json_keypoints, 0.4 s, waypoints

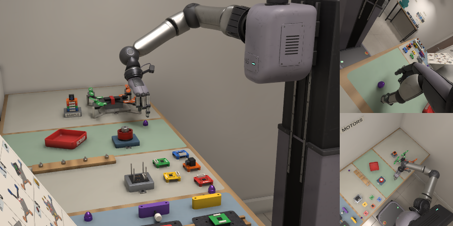R 379 -284 53, 0 0 -100, -10 99 0, 40, tips 12 4 105, 15 76 106, 4 37 75, -8 34 55. Base. Camera 725 1150 523, -28 -91 -31, -95 30 -1
{"arm": {"points": [379.2, -283.4, 173.4, 382.2, -313.5, 53.5, 376.2, -253.9, 53.4], "thumb": [12.3, 4.1, 105.4], "index": [14.7, 76.0, 106.4], "middle": [3.9, 37.2, 75.3], "ring": [-8.1, 33.7, 55.2]}, "base": [0.0, 0.0, 0.000]}

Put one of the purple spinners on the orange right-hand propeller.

{"arm": {"points": [379.1, -283.4, 173.3, 384.2, -333.6, 53.5, 374.1, -233.8, 53.2], "thumb": [12.2, -10.1, 103.4], "index": [19.5, 89.4, 104.5], "middle": [5.5, 89.2, 104.9], "ring": [-8.1, 33.6, 54.9]}}
